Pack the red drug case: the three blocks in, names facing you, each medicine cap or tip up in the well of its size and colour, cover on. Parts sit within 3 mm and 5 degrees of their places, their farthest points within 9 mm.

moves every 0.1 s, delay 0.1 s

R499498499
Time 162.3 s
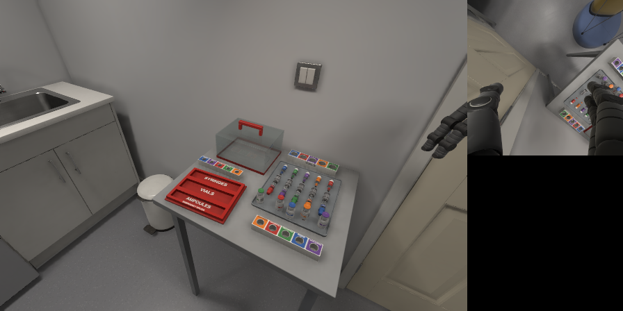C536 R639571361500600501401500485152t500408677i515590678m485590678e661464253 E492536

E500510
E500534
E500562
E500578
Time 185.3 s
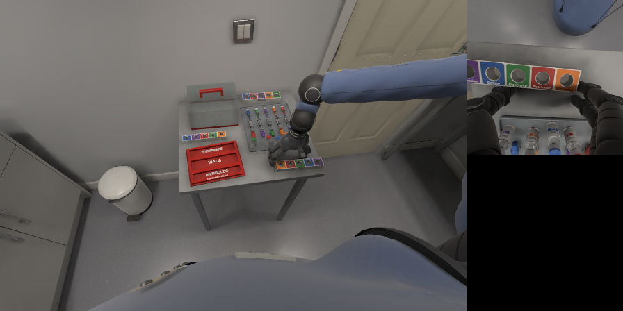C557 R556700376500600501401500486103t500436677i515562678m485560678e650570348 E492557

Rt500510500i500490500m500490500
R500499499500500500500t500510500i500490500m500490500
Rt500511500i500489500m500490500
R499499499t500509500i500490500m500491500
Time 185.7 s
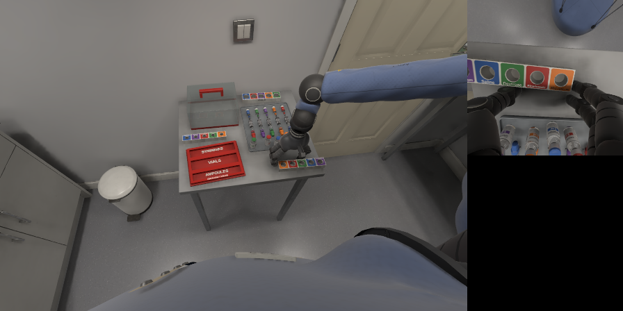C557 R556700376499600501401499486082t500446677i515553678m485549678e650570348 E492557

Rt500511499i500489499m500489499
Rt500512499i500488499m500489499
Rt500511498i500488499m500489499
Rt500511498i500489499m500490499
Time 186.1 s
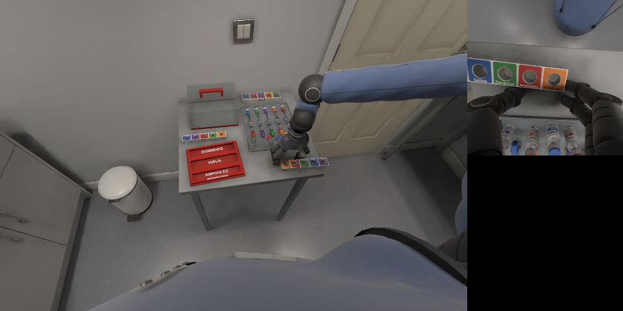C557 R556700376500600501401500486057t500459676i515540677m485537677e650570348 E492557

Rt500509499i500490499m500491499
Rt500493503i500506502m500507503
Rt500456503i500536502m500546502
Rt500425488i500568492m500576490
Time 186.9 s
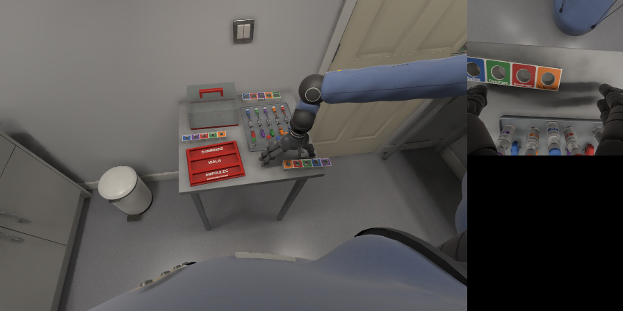C557 R556700376500600500401500486152t500388662i515606668m485609666e650570347 E492557

hold
hold
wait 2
R500498498
R500495498500500499500
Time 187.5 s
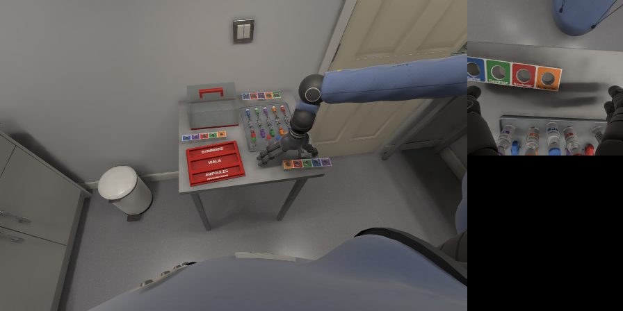C557 R556700376500600500401500486152t500381657i515618660m485619660e650570347 E492557

R500486498
R499479499
R499481499
R500488499
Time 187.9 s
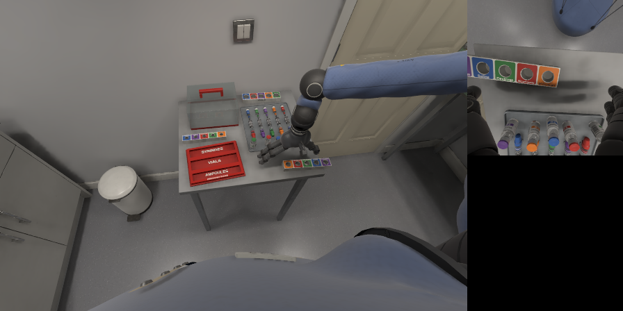C557 R556694376500600501401500486152t500381657i515618660m485619660e651568347 E492557

R499494499
hold
hold
hold
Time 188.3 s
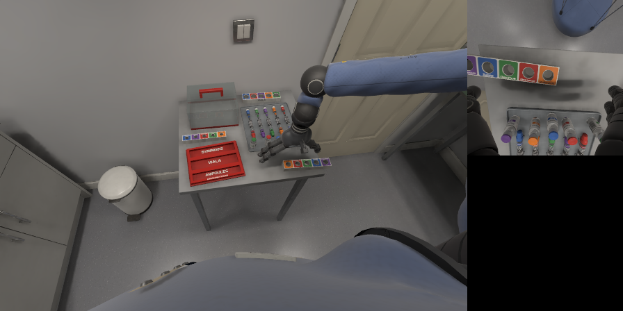C557 R556693376500600500401500486152t500381657i515618660m485619660e651566347 E492557

R502496498
R507494496
R523494492500503500500
R538495488500505500500e532493467
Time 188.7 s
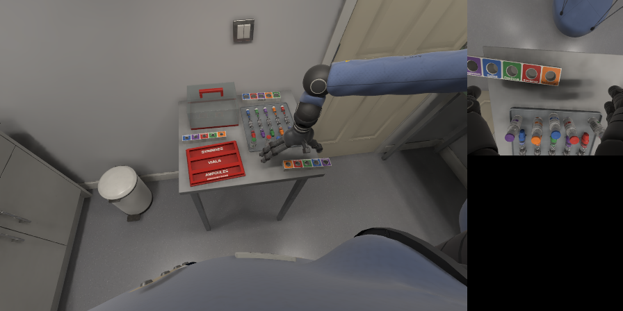C558 R559691375500600500401500486152t500381657i515618660m485619660e653566346 E492557

R542497487500505501500e533492463
R534499488500504501500
R520502492
R507504497
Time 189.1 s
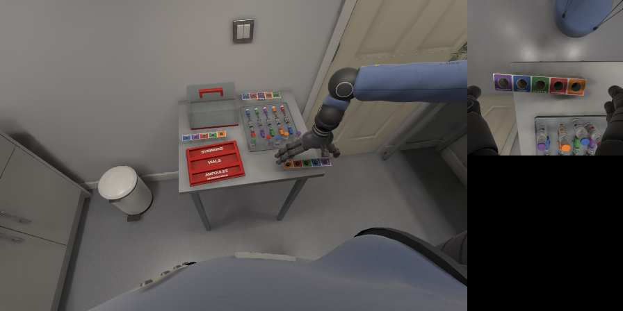C557 R573691371499600500400499492152t500381657i515618660m485619660e665563333 E492557

R500503500
hold
hold
hold
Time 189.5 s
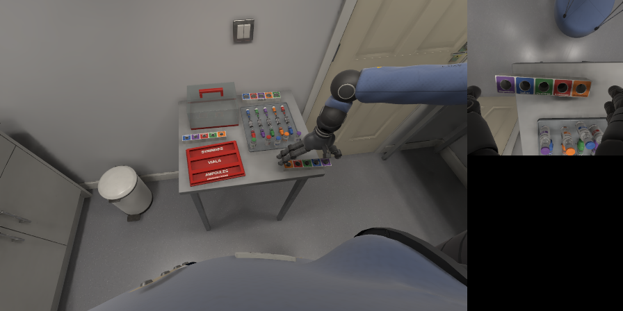C557 R576692370499600500400499493152t500381657i515618660m485619660e666563331 E492557

hold
R499506498500500499500
R500513498
R500515499
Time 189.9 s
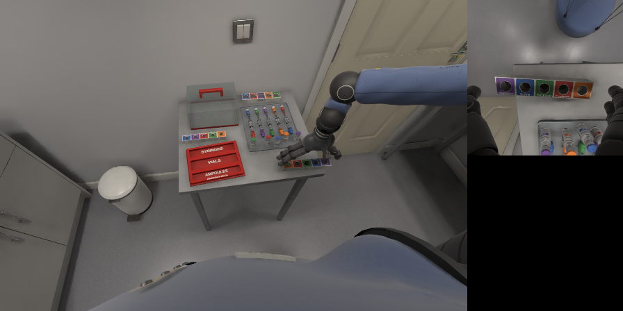C557 R576694370500600500400500493152t500381657i515618660m485619660e666564331 E492557

R500513499500500500500
R500512498
R499511499
R499506499
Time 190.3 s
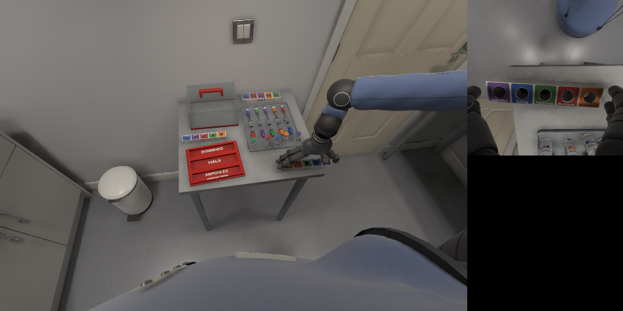C557 R576701370500600500400500493152t500381657i515618660m485619660e665567332 E492557

hold
hold
Rt500507506i500495503m500495503
Rt500508506i500494503m500494503
Rt500507506i500494503
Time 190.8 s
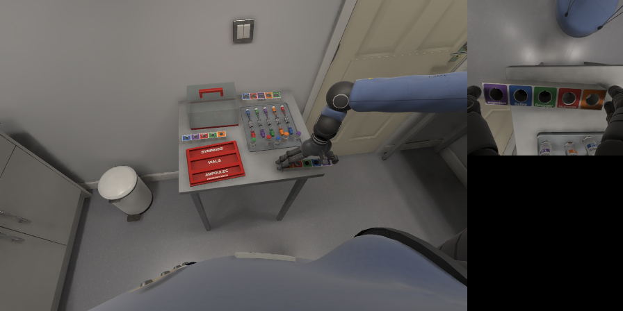C557 R576702370500600500400500493152t500382658i515617661m485618661e665568332 E492557

Rt500506505i500495503m500495503
Rt500499500i500499500m500495504
Rt500502501m500499500
Rt500506503i500496502m500498501
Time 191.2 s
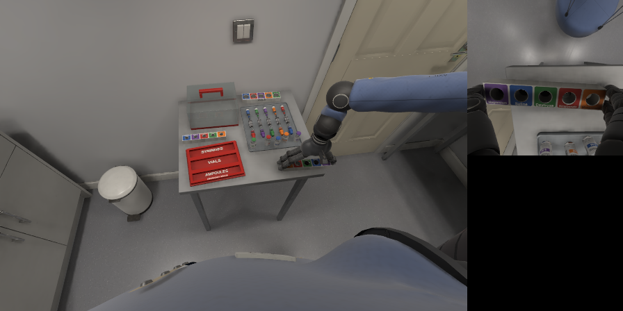C557 R576702370500600500400500493152t500387663i515612663m485612664e665568332 E492557

Rt500511506i500494503m500495502
Rt500512507i500492505m500492505
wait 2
R499495499m500493504
R497490500t500510506i500491505
R486479502500498500500e495491508
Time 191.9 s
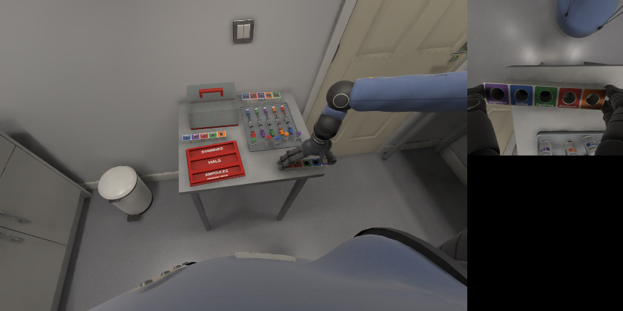C557 R576701370500600500400500493152t500390664i515611664m485611664e665568332 E492557

R474471503500495500500
R464468506500485500500
R460472506500474500500
R462477505500467500500
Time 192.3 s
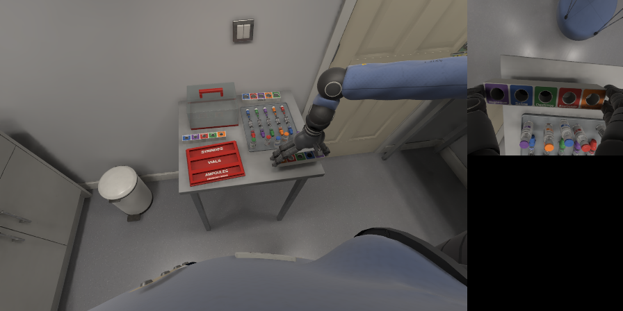C557 R565690372500600500403500477152t500390664i515611664m485611664e660564338 E492557

R466483505500463500500e475491526
R469486505500462500500
R469487505500462500500
R468489504500463500500
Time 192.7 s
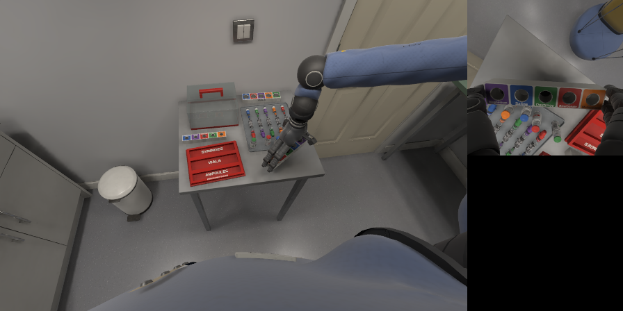C557 R551683374500600500429500430152t500390664i515611664m485611664e649561350 E492557

R467490504500463500500e474494522
R467492505500462500500e472493522
R467492505500462500500e474494520
R466494504500462501500e472495519
